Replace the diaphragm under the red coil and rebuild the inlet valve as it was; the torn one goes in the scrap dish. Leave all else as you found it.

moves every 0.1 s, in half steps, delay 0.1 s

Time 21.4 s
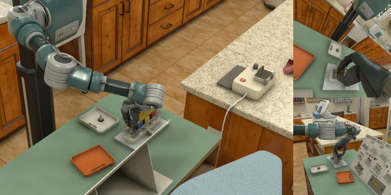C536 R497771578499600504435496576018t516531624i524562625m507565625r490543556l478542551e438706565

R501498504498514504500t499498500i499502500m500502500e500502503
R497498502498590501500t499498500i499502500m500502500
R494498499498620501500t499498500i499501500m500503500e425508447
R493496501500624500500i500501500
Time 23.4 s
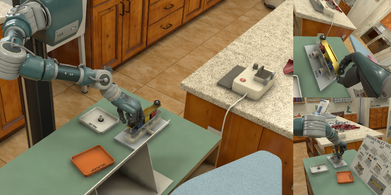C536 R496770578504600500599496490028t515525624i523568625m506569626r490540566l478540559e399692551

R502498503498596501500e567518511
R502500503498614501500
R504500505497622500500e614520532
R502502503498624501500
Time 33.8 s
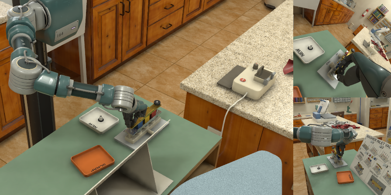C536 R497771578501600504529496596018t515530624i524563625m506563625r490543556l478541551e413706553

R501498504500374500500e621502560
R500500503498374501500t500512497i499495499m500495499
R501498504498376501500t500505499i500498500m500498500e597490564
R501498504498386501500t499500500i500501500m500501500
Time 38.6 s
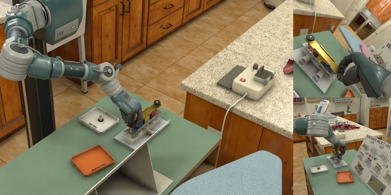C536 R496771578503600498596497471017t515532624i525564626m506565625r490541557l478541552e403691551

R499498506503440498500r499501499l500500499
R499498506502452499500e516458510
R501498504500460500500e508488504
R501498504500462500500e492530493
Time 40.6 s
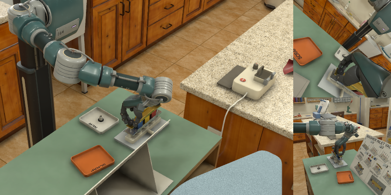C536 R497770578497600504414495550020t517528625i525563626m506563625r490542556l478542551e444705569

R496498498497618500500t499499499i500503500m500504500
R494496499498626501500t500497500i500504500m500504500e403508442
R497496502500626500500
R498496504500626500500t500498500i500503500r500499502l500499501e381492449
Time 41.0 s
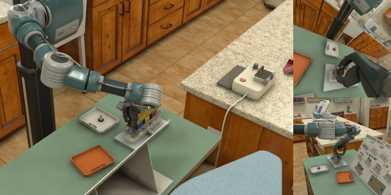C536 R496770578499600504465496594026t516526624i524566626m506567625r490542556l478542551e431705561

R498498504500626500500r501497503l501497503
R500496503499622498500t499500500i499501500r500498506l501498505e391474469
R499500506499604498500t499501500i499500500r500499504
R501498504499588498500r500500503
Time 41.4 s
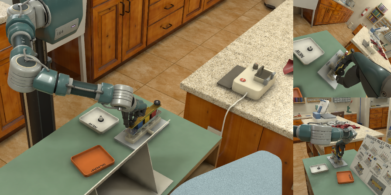C536 R496770578501600503550497586030t516524624i524569626m506568625r490540559l478539554e407702552

R501498504500578500500r500500502l500501503e465448497
R501498504500566497500r500500502
R501496504500552497500r500500502l500500502e503434508
R499498506500544500500r500500502l500500501e509442508
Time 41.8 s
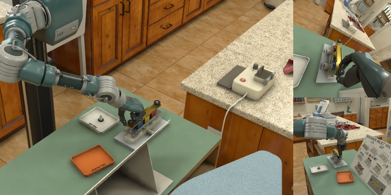C536 R496770578503600501589497545029t515525624i523569626m506568625r490540563l478540557e399692551

R499498506500542500500r500500502l500500501e508464507
R498500507500544500500r500500502l501500501
R498500504500548500500
R500498503498558501500
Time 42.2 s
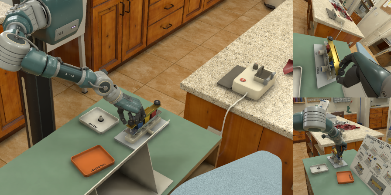C536 R496770579504600500599496516029t515525624i523569626m506568625r490540565l478540559e401684552

R502500503498568501500l500499501
R502498503499572498500
R502498503500588500500e548526506
R502498503498610501500
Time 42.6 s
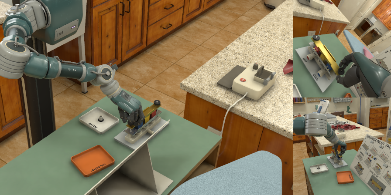C536 R496770579504600499595496470029t515525624i523569626m506569625r490540566l479539560e402691551

R504500505498622501500e608514527
R504502505498624501500
R501502502498624501500e609522544
R500504503498624504500t500501500i500497500m500499500
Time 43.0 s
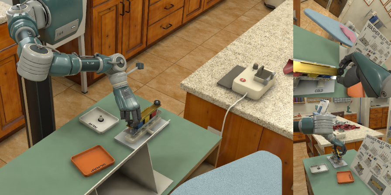C536 R497770578502600497543496410029t515525624i523569626m506569625r490540566l479539560e421695556

R500502503498624504500t500505500i500494500m500495500
R498504504501622504500
R500502503500586503500t500504500i500494500m500495500
Rt500501500i500498500m501500500
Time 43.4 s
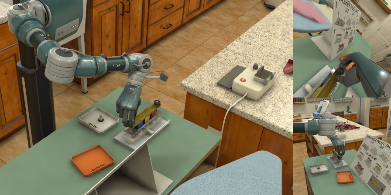C536 R497770578498600497457496410022t515528624i524565626m506565625r490540566l479539560e438703565

R498498504500506500500t501506499i500496499m500498499r500500499l500500499
Rt502511497i499495498m500495498r500500497l501500497
R499500506500498500500i499494498
R500500503500462500500t501509497i499495498m500496498r500500497l501501497e491478492
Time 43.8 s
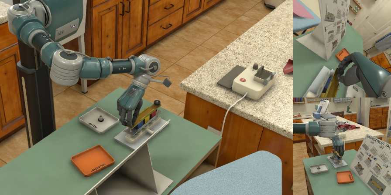C536 R497770578498600497443496418019t515529624i524563626m506564625r490540565l479539559e440705567

R498500504500418500500t501509497i499493498m500495498r500500497l501500497
R497498502502390499500t501510497r500500497e443458464
R498498504502384499500t501512497i499492498m500494498r500500497l500500498
R498498504500384500500t500513497r500500497l500500498e415468457
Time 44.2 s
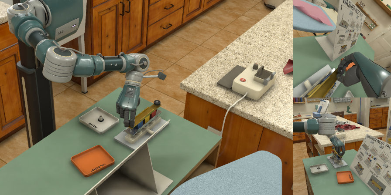C536 R497771578499600496488496401018t516530624i524563625m506564625r490540561l479539555e434699562

R497498505500384500500t500514496i498491497m500494498l500500498
R498498507502382499500r500501498l500501498e395480464
R497498505502384499500e395482471
R497498505502390499500
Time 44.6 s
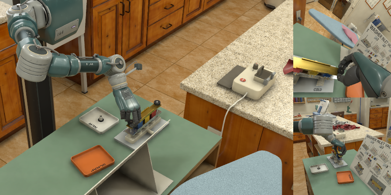C536 R497770578501600497566496425018t515531624i524563625m506564625r491540558l479539553e415694554

R497500505502400499500t502512497m500493498r499501499l500501499e433476489
R497500505503412498500
R498498507503434498500
R498498507503452498500m500491497r500501499l500501499e502466506
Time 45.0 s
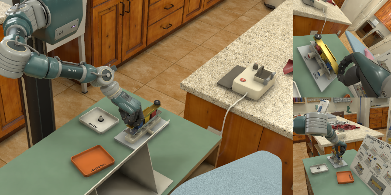C536 R496770578503600498599497489018t514531624i524563625m506565625r490541557l478541552e401688551

R498500507503460500500
R499500506500462500500e512480506
R501498504500462500500t504513497r500502499e493522495
R498500504501458502500e479566486
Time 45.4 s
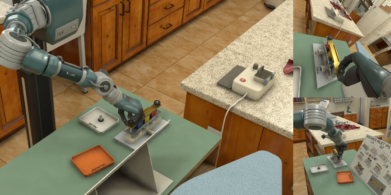C536 R496770578504600500598496521018t514530624i524562625m506564625r490542556l478542551e402682553

R498500504501448502500e482592486
R498500504503442500500e490596490
R498498504503440500500
R497500502501426502500e528580506
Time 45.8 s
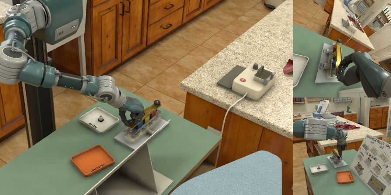C536 R497770578504600501584496554018t515530625i524562625m506563625r490543556l478542551e399697550

R498500504501404502500
R498500501503388500500
R500500503503382500500e613516533
R500500503501382502500
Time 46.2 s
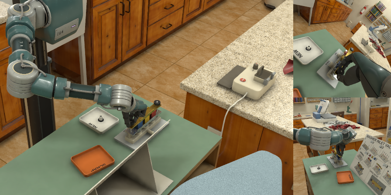C536 R497770578502600503534496594018t515530625i524562625m506563625r490543556l478542551e410709553

R500500503498384501500t503514496i499493499m500494498e617492551
R500500503498384501500t501507498i499497499m500497499
R500500503498384501500t500501500i500501500m500501500e600486559
R500500503497412500500t500499500m500501500
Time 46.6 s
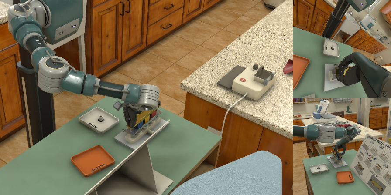C536 R497770578499600504452496588018t515529625i524562626m506563625r490543556l478542551e433709562

R500498503493458495500t500502499r500499502l500499502
R497498502493488495500t500508498i499497499m500497499r500497510l501497508
Rt500514496i499494498m500494498r500498507l501498506
Rt502517495i499492498m500493497r500500502l501500501
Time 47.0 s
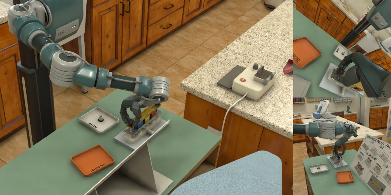C536 R497770578500600501422499562020t515528625i524563625m506564625r490542558l478540553e440706566

Rr500500497l501501498
R498496504499496498500m499493498r500500497
R497492502499488498500r500500497l500500498
R498492501498488501500l500500498
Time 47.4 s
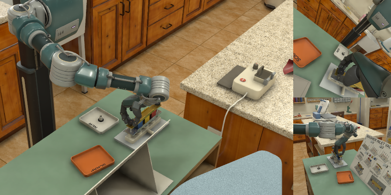C536 R497770578501600501421500561018t515530624i524562625m506563625r490541560l479540555e440706566

R500496503
Rr500501498l500501498
hold
hold
R498490504500504500500t502515496m500493497r499501499l500501499
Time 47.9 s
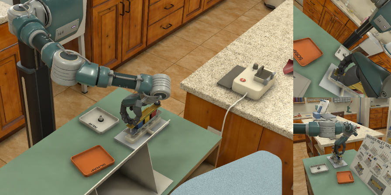C536 R497769578500600500418500557018t515530624i524562625m506563625r490542557l478541552e441706567

R498478504500510500500
R498462501499530498500
R497452500499552498500e467478478
R492456496500564500500
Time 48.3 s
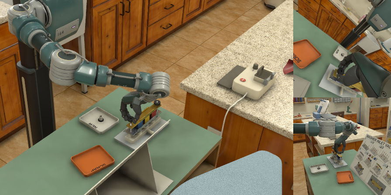C536 R497765578500600500424500565018t515530624i524562625m506563625r490543556l478542551e439704565

R487470493500562500500
R477488487500566500500
R469494481500578500500e414500459
R467500478502584499500e402498460
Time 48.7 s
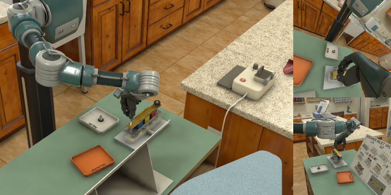C536 R494759576500600499461501592018t515530624i524562625m506563625r490543556l478542551e427702559

R468504479502580499500e398500468
R476512486500576500500e409504478
R483520491500572500500e419506485
R489532496500576500500e423506490
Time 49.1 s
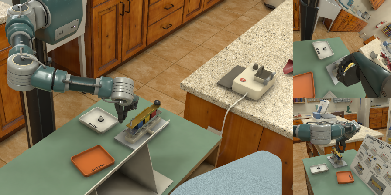C536 R488760571500600500519500598018t515530624i524562625m506563625r490543556l478542551e407702552

R494546499500586500500e425508493
R497550502500588500500e438504496
R497548502499584498500e450498499
R500544503497580500500e466488499
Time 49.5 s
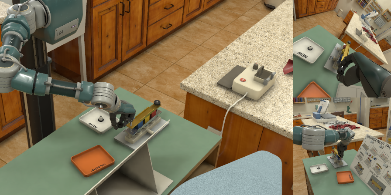C536 R486769570499600500570501571018t515530624i524562625m506563625r490543556l478542551e392703550

R500542503499572498500
R499540506499564498500
R499536506500562500500
R499538506500566500500
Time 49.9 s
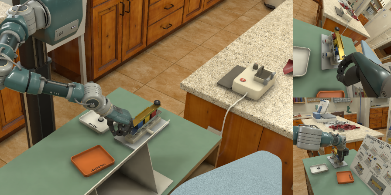C536 R486778570500600499597500526018t515530624i524562625m506563625r490543556l478542551e388700550

R500542503498570501500e482600509
R501542502497572500500e482628516
R496548495497582500500e496618521
R498546497499578498500
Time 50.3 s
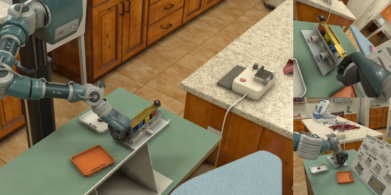C536 R487786571499600500598501480018t516530624i524562625m506563625r490543556l478542551e386714551

R503532500499554498500t500515496i498492497
R501526502498530501500
R498514501498512501500
R500506503498504501500
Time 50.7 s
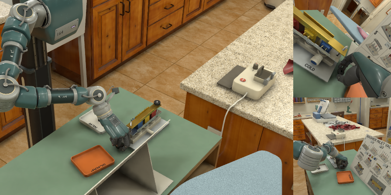C536 R487794570500600500582500442018t515530624i523562625m506563625r490543556l478542551e390726554

R500502503
hold
hold
Rt502511497i499495499m500495498
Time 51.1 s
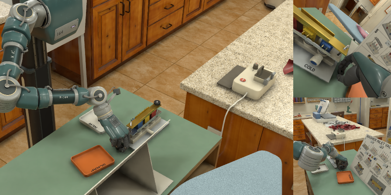C536 R486795570500600500580500441018t514529624i523562625m506563625r490543556l478542551e390727554

Rt500503500i500499500m500499500
Rt500499500i500501500m500501500
Rt500498500i500501500m500501500
Rt500498500i500502500m500502500
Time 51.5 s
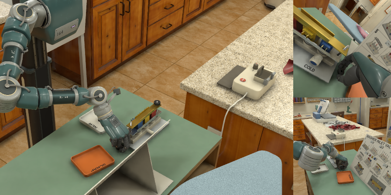C536 R487795570500600500580500441020t514529625i523564625m506564626r490543556l478542551e391727554

Rt500497500i500502500m500502500
Rt500494500i500505500m500505500r500499502l500499501
Rt501494500i500506500m500506500l501498503
Rt501494500i500507500m501506500r500498506l501498506
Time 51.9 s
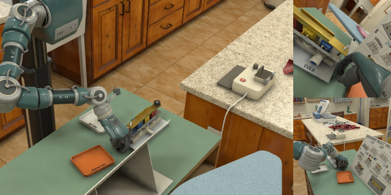C536 R487795570500600500580500441026t514526624i523567625m506567625r490542557l478541551e391727554

Ri500506500r500499504l500499504
R500496503t501498500l500499503
R500482503t501500500i501501500m500501500r500500505l500499504
R500462503499504498500t500507499i500498500m500498499r500500504l501499503
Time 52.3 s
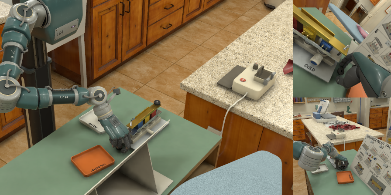C536 R486794570499600500581500441036t515521624i523573625m507572625r490541562l478539556e391727554

R500430503499508498500t501512498i500494500m500495499r500500501l501501500
R500406503497512500500t500501500i500499500m500498500r500500501l501500501e503464490
R500390503497516500500t500500501i500499500e510458490
R505390509497516500500t499494501e518462491
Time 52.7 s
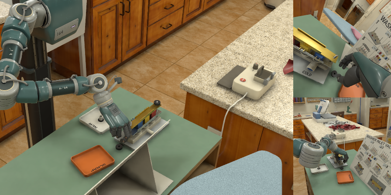C536 R486779570500600499576499435026t516528623i524569625m507569625r490541565l479539559e390722553

R517398522497518500500e542470495
R534412542497520500500e568480499
R552442566496520498500e601494512
R566472583496518498500e620506525
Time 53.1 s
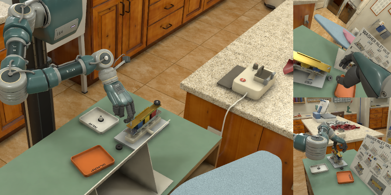C536 R491759575501600497567497426031t515524624i524570625m506569625r490541566l479539560e399716552

R571492589497518500500e624512537
R572496588499518498500e621514550
R571500589498516497500e616514559
R568500589498516497500e609510567
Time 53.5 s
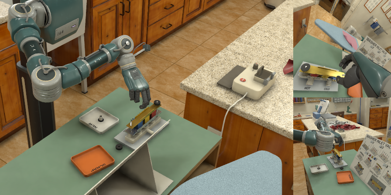C536 R506757593502600495557495418031t515524624i524570625m506569625r490541566l479539560e425718560

R566500586496516498500e602490567
R561502577498514497500e587468561
R545516556498512497500e564466549
R525530534499510498500e537490534
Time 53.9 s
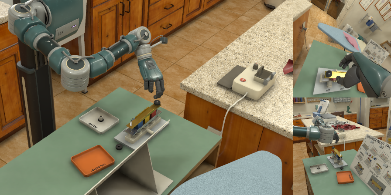C536 R519757610503600493547492412031t515524624i524570625m506569625r490541566l479539560e446716573

R510538515500506500500
R502532506
R498520501500502500500
R500508503
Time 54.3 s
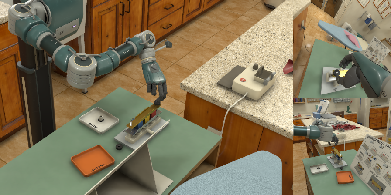C536 R522764612503600492544492410031t515524624i524570625m506569625r490541566l479539560e451716578

R500502503
hold
hold
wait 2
R500512503
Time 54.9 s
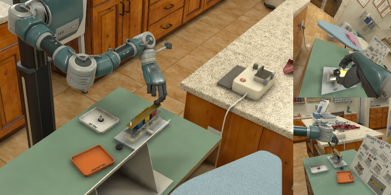C536 R522765612503600492543492410031t515524624i524570625m506569625r490541566l479539560e451717579

R501524502499500498500
R501530502
R500526503
R498516501
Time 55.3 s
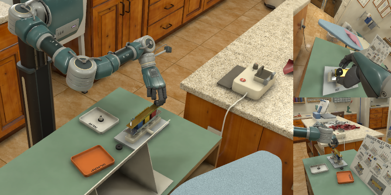C536 R522770612504600492543491410031t515524624i524570625m506569625r490541566l479539560e451719579

hold
hold
R500500503
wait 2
Rt500505500i500496500m500495500
Rt500510500i500491500m500491500
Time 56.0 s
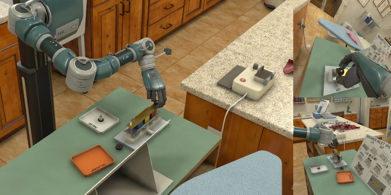C536 R522771612504600492543491410031t515524624i524569625m506569625r490541566l479539560e451720579

Rt501508498i500497499m500497499r500500499l500500499
Rt500499500i500499500m500499500r500499500l500501500
Rt501508498i499496499m500496499l500500499
Rt502520494i499489497m499489496r500500498l500501498
Rt504532488i498484495m499484494r500500497l501500497
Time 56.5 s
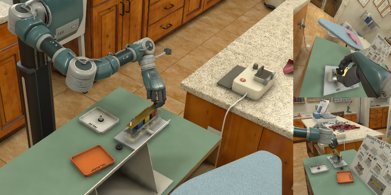C536 R522771612504600492543491410020t515529624i524564625m507564625r490540566l479539559e451720579

Rt504532487i498485495m499485493
R500498503500496500500i497485495m499485493r500500497l501501498
R500498503498480501500m499484493r500500497l501500498
R500498503500464503500l500500498e480484475
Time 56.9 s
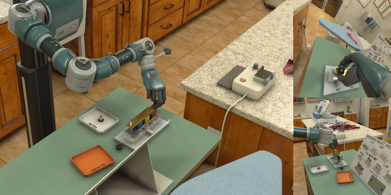C536 R522771612504600492546491411017t514531624i524563625m505563625r490540562l479540556e450720579

R498498501500456503500r500500497l500500498
R497498502500458503500
R498498504498474501500t501531487i498484494m501487494r500501497l500501498
hold
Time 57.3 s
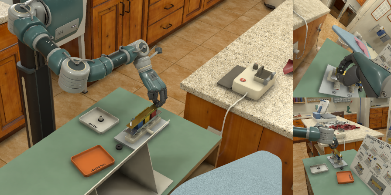C536 R521771612504600493569492428016t519531624i523564625m505561624r490540559l479540554e445717573

Rt497530487i498483494r500501498l500501498
hold
R501498504500498500500
R501498504498486501500t496530487r500501499l500501499
R501498504498472501500e485488484
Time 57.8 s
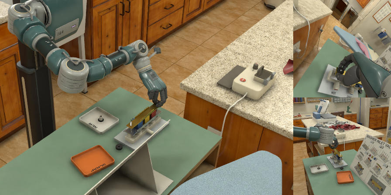C536 R521771612504600492571492430016t519531624i523563625m506561625r490541557l478541552e445717572

R501498504498466501500
R501498504500468503500t494530487r499502499
R502498506500478503500
R501498507500490500500
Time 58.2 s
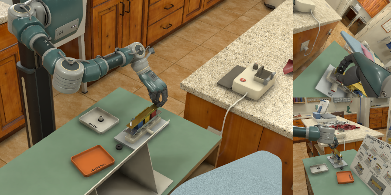C536 R521771611503600492584493446016t521531624i523564625m506560624r490542556l478542551e441715569

Rt491530487m500489495
hold
Rt489530487
R502498506500488500500
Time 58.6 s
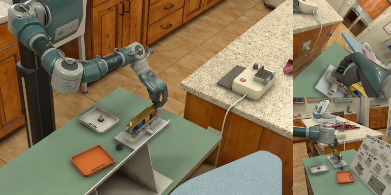C536 R521771612504600492585493448016t521531624i523564625m506560625r489543556l478542551e441715568

R502498506498480501500
hold
R501500504500494500500t490530487m500488494
hold
